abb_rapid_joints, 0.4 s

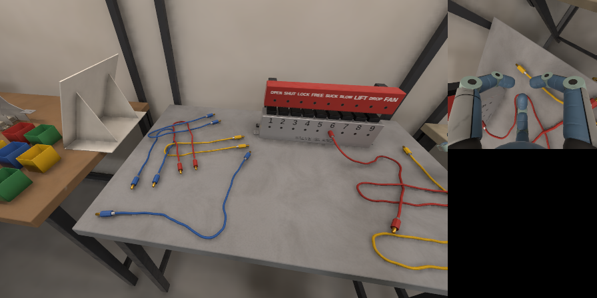R joints 44 31 55 40 57 126, 619 -397 967, 63 -1 -78, -78 1 -63, 28, tips 0 -22 133, 19 11 133, -19 11 132. Torso joints 66. Base. Camera 92 222 1318, 75 11 -66, 14 -99 0
MoveAbsJ [43.8,31.5,54.6,39.8,57.4,126.4], vmax, fine, tool0;
g_MoveTo 28.0;
Set_thumb [0.0,-22.2,132.7];
Set_index [18.5,11.0,132.6];
Set_middle [-19.3,11.3,132.4];
Set_torso [66.0];
Set_base [0.0,0.0,0.0];

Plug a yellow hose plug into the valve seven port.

MoveAbsJ [43.8,31.5,54.5,39.9,57.5,126.3], vmax, fine, tool0;
g_MoveTo 27.9;
Set_thumb [0.0,-22.4,133.0];
Set_index [18.7,11.2,132.7];
Set_middle [-19.3,11.4,132.4];
Set_base [4.0,17.7,0.0];
